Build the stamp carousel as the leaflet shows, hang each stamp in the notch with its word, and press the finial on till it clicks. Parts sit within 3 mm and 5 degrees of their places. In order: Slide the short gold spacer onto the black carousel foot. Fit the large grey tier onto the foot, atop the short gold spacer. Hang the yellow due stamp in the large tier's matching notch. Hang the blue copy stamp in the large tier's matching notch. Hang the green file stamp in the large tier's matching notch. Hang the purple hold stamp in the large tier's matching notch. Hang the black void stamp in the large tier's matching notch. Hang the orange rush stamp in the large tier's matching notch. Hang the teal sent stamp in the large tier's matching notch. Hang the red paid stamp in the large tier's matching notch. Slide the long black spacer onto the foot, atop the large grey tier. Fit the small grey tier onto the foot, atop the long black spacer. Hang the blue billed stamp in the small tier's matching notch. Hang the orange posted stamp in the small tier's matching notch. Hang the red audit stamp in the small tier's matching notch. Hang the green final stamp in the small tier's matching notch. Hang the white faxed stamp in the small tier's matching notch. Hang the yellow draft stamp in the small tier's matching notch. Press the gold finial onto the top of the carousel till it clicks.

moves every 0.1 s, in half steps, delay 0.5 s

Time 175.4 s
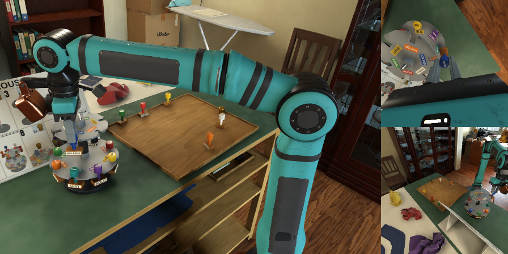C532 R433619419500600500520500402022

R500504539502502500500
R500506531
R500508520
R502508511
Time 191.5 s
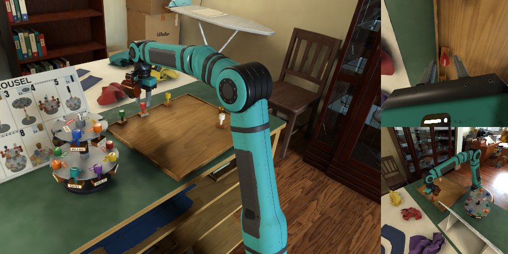C532 R462659547500600500587500451042

R500496500500500500460
R500496500500500500473
hold
R501498497
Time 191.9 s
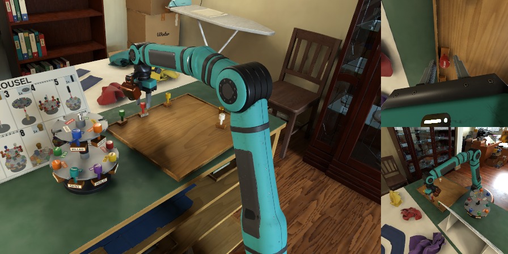C532 R462661547500600500587500451042

hold
hold
R501482497
R501464497500502500500
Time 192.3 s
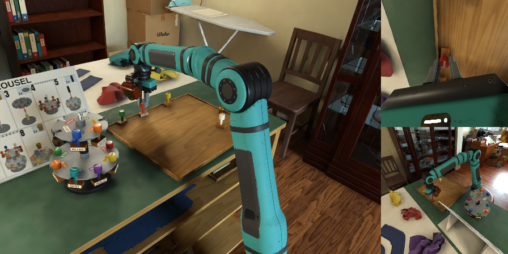C532 R462661548500600500587500451022

R497430490500508500500
R489402476500518500500
R471388450500540500500
R454394420500564500500
R440416393500586500500
R432438378501598502500
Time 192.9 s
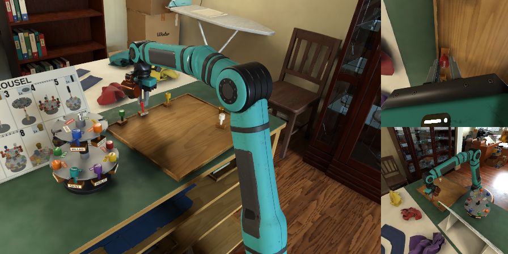C532 R462658547500600500587500451022

R428454370501604501500
R425460368502608501500
R424464366500610500500
R424464367499610502500
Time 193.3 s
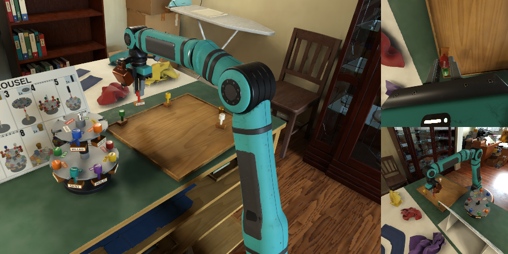C532 R457642540500600500574500433022

R426464367500610502500
R426464367500608502500
R426464367498610502500
R426464366498610501500
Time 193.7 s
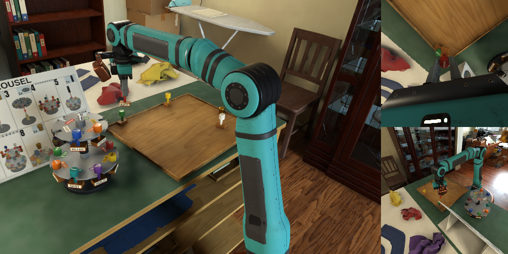C532 R446635520500600501527501404022

R426462366498610501500
R427462366498608501500
R425464367500608500500
R427464369500608500500
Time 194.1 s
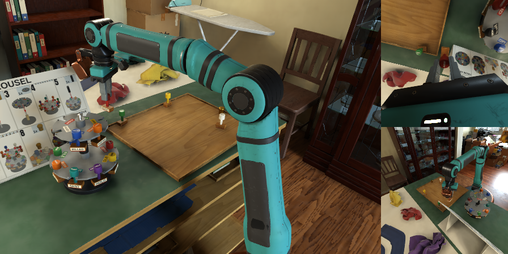C532 R434630499500600501468501405022

R431466376500604500500
R439468388499594502500
R453476413499574502500
R467482438500552502500
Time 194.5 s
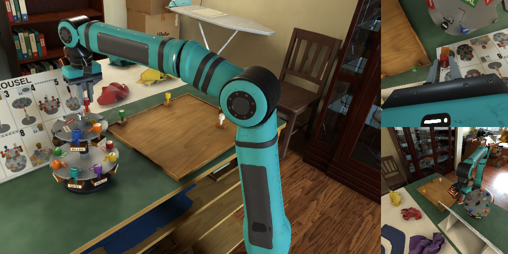C532 R422624478500600500420500439022

R482490465
R494492484498514500500
hold
hold
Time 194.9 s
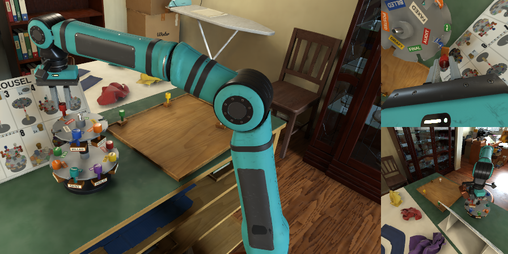C532 R411620459500600501401500490022

hold
hold
hold
hold
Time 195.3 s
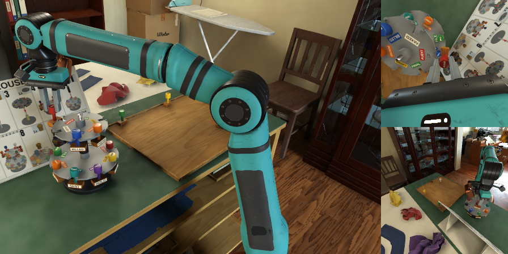C532 R407618453500600500400500507022

R506496502
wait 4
R510502495
R519508490
R529510486
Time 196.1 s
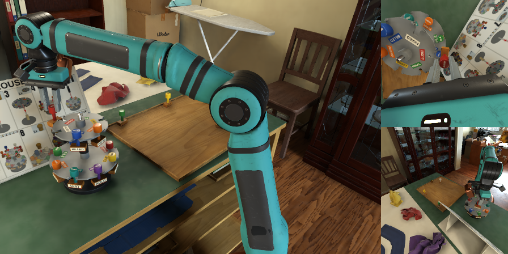C532 R408618453500600500400500508022

R537510483
R539510483
R539506485
R531508488
R523510492
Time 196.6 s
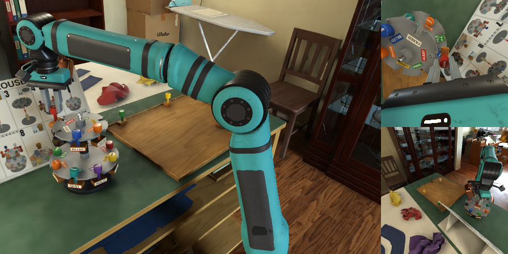C532 R409619453500600500400500508022

hold
hold
hold
hold
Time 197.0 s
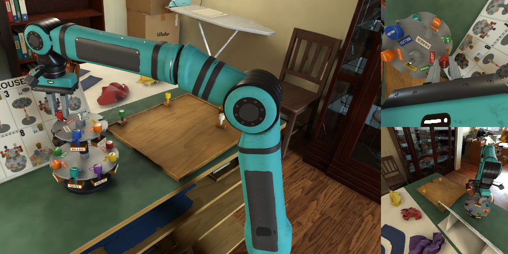C532 R415621450500600500400500508022

R504498500500500500520
hold
hold
hold
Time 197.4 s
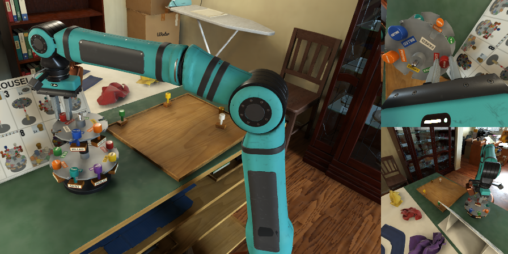C532 R416622449500600500400500508022

hold
hold
R502484500
R502472502
R507466517
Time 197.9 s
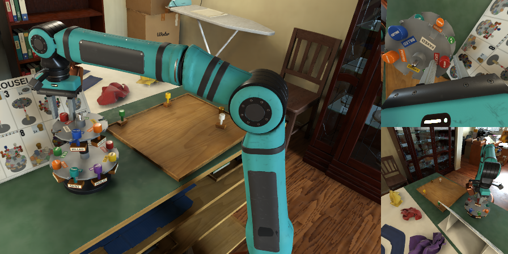C532 R417622449500600500400500508042

R515472537
R528490570500502502500
R538510601
R546526629500504500500
R552534644500504500500
R553536652502506500500
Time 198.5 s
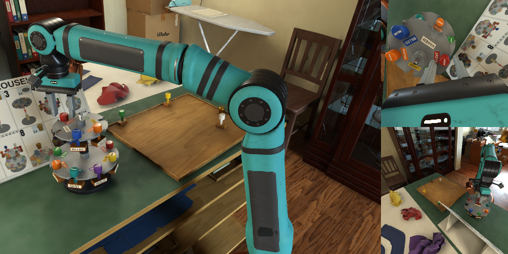C532 R417620450500600500400500508042

R557536655502506500500
R558536655
R557538657502504500500
R557538657502504500500
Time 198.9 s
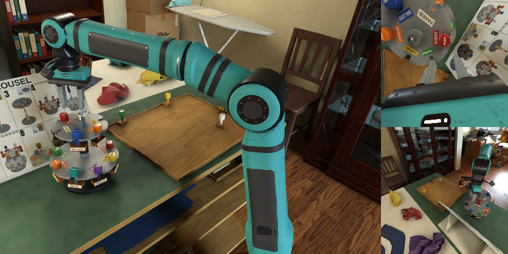C532 R421620463500600500400500509042

R555538655502506500500
R553544651
R549558643502504500500
R541576615502504500500
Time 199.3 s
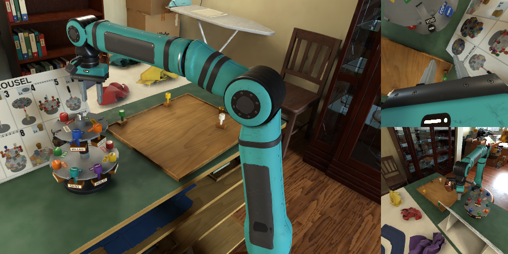C532 R429626487500600499401500512042

R531590584
R519582548
R512564522
R505536507
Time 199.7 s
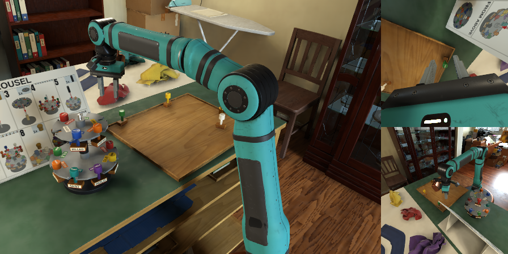C532 R437632511500600500401500514042

hold
hold
hold
hold
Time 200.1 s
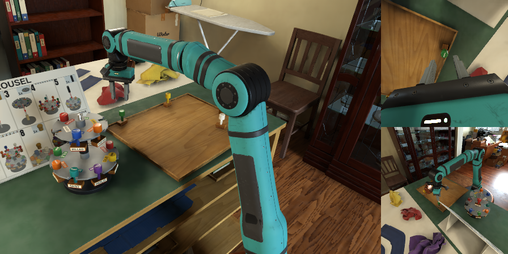C532 R443645527500600500401500516042

hold
hold
R500498498
hold
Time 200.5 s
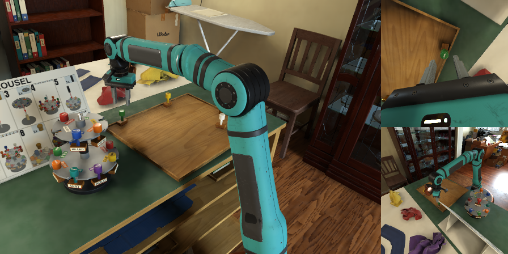C532 R443650528500600500401500516042

hold
R500508498
R502518498
R502536498
R502548498
R502548500
R502540498
R502526500
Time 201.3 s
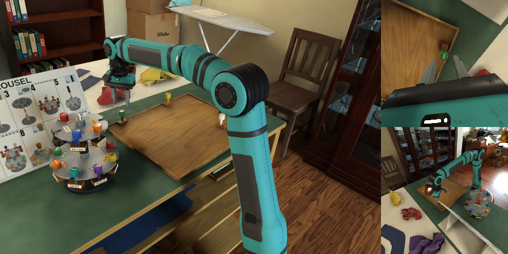C532 R443650528500600500401500516042

R502514498
hold
hold
hold
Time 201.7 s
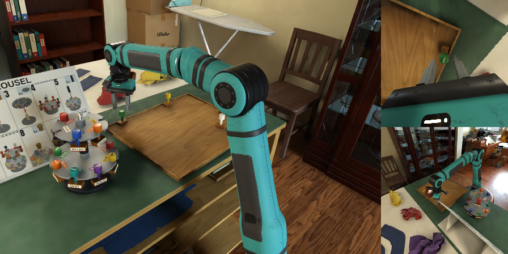C532 R443657528500600500401500516042

R500498500500500500460
R500498500500500500460
R502498500500500500468
R502498500
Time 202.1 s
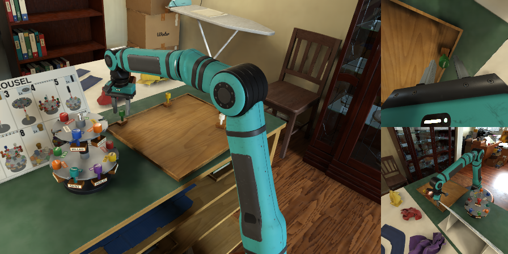C532 R443661528500600500401500516042

hold
hold
R502484500
R501470496500502500500
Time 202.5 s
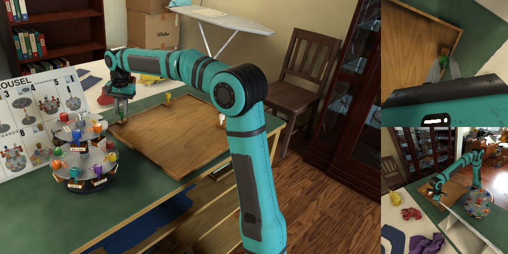C532 R443661528500600500401500516023

R497446480500508500500
R491428459500516500500
R481416424500530500500
R475414393500542500500
R470416371500550500500
R466416360500554500500
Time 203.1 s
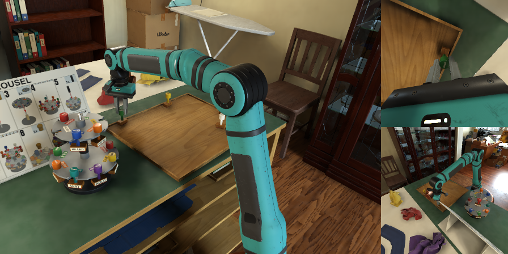C532 R443660528500600500401500516022

R465416357498556501500
R466414355498558501500
R465414357498558501500
R467414358498558501500
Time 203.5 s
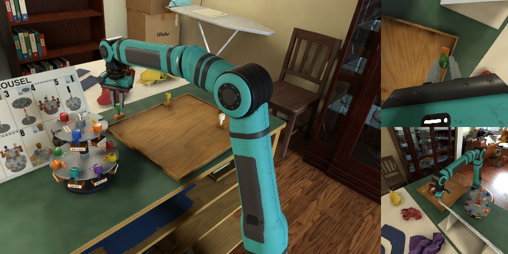C532 R440648519500600500404500529022

R468420367498554501500
R473428380499548501500
R479444407499536501500
R486460435498526499500
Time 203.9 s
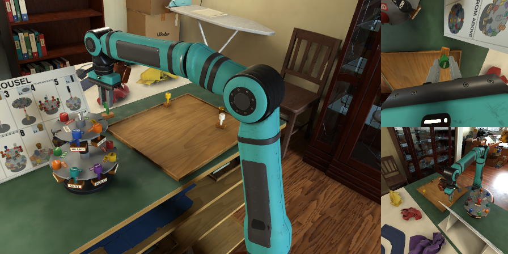C532 R435636497500600501417500556022

R493476463
hold
hold
R503496499499500502500
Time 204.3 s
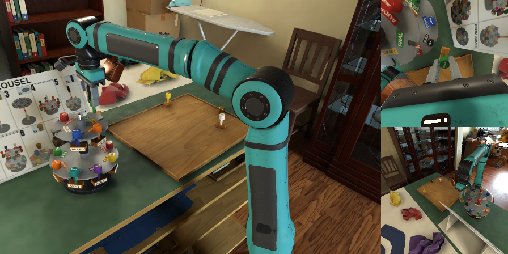C532 R430623476500600501437499578022

R503496499
hold
hold
R504502490
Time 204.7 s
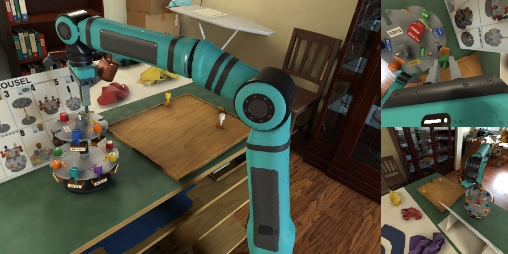C532 R427618468500600500446500584022

R505508482
R507510471
R508510465
R508506462
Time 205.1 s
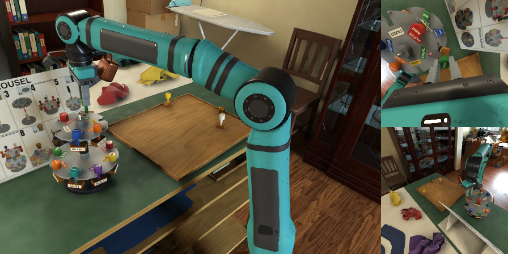C532 R427618467500600500446500584022

R507506462
R505508470
R504508479
R505508489
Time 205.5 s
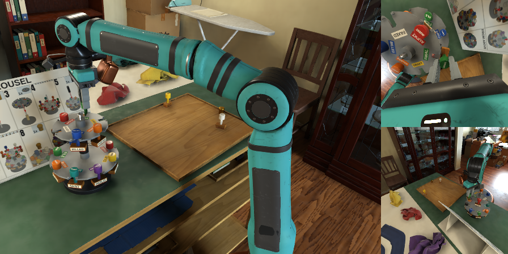C532 R428620464500600500446500584022

hold
hold
hold
hold
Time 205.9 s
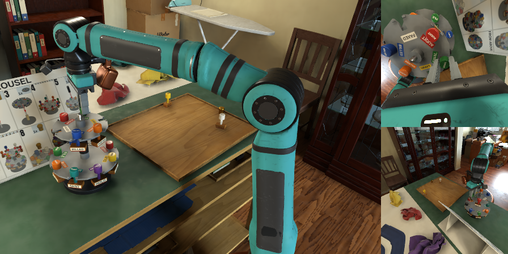C532 R428621459500600500446500584022

R503498499500500500520
hold
hold
hold
hold
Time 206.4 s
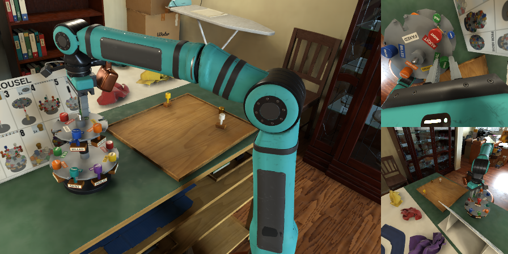C532 R428622458500600500446500584022

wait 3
R504496500
hold
hold
R504482500
R507470504
R521466511500502500500
R543476525500504500500
R575496545500510500500
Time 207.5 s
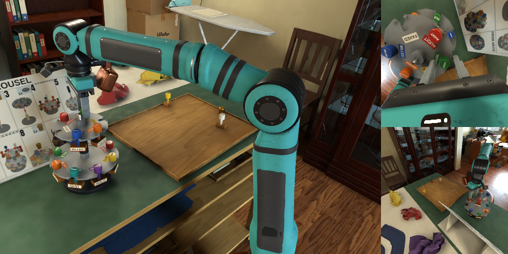C532 R429622458500600500446500584042

R603514565500514500500
R628528578500518500500
R640534586502518501500
R647538590502520501500
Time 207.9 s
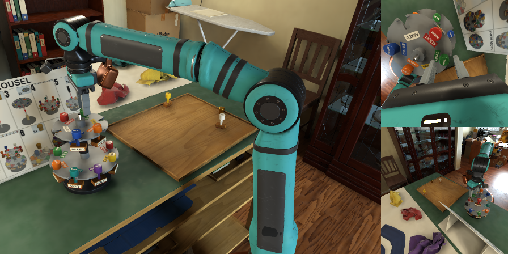C532 R429619459500600500446500584042

R649540590503520499500
R649540592501520498500
R650540591501520498500
R648540592501520498500
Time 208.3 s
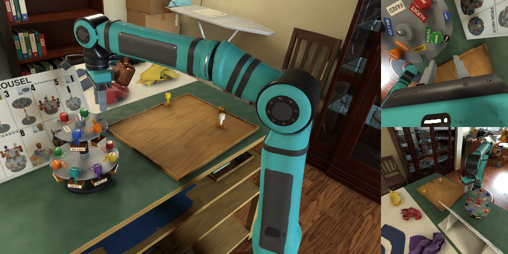C532 R442620467500600499452500588042

R651540593501520498500
R650540592503520499500
R649540593503520499500
R649540590502520499500
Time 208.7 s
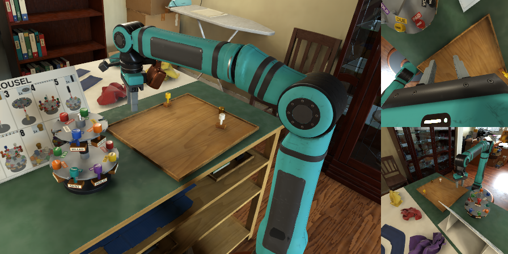C532 R465627481499600500461500592042

R649538592501520498500
R651540591500520498500
R650540593500522498500
R650540592502522498500
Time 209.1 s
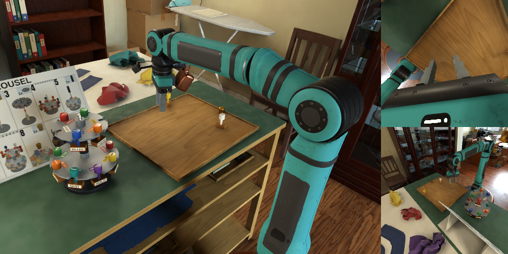C532 R488633496499600499472500596042

R648540591502520498500
R639538585502518498500
R627534578502518498500
R600526561
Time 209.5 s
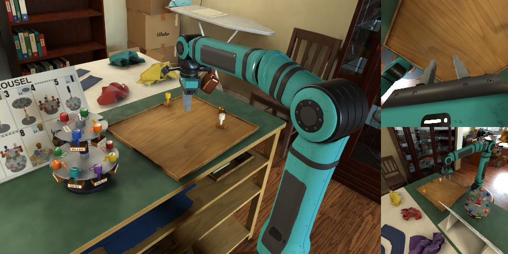C532 R511640510499600499482501598042

R570516543502510498500
R539510525
hold
hold
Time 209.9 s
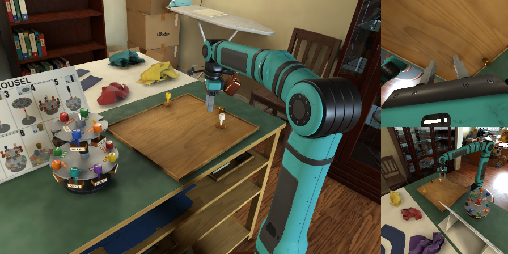C532 R533646525499600499493500600042

R502498498500500498500
hold
R500496498
hold
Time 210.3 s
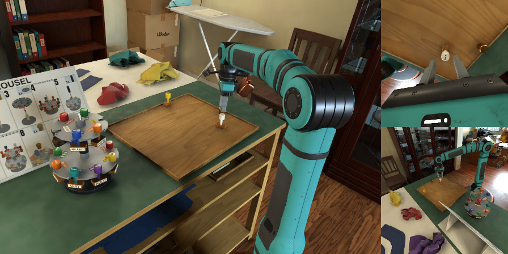C532 R547650533499600500499500600042

R500502498
R498510496
R498526494
R498542494
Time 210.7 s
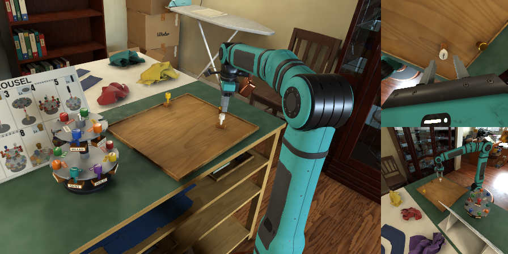C532 R548650534500600500500500600042

R498548494
R500544496
R500532496
R500518498
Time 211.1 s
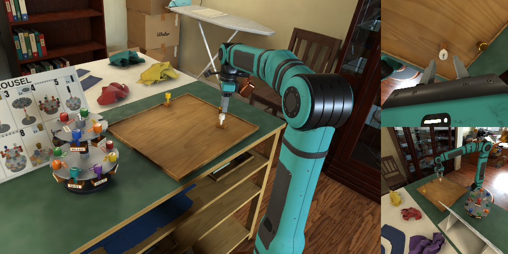C532 R548651534500600500500500600042

hold
hold
R500500498
R500500498500500500460
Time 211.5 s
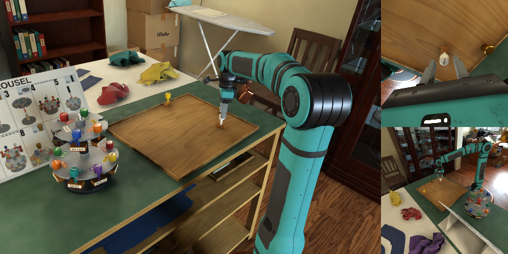C532 R547659533500600500500500600042

R500498498500500500460
R500498498500500500473
hold
hold
